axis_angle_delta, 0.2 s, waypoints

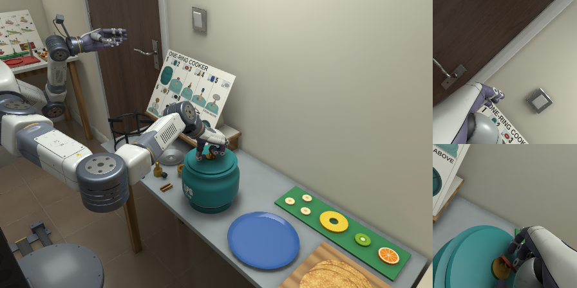R 542 -448 183, 4 -1 -100, 96 -26 4, 27, tips 16 18 107, 16 77 107, 6 44 73, -10 42 62, -22 40 56. L 543 86 458, 66 -75 -3, -75 -66 -8, 96, tips 15 12 123, 21 -106 124, 4 -106 125, -13 -107 122, -28 -104 102. Base. Camera -53 -1090 820, 57 60 -56, 73 -68 2

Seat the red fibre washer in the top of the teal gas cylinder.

right position: 0.0 0.0 0.0; gripper: 2.8; thumb: 0.0 0.0 0.0; index: 0.0 0.1 0.0; middle: 0.0 0.0 0.1; ring: 0.0 -0.1 0.3; little: 0.0 0.0 0.4
left position: 0.0 0.0 0.0
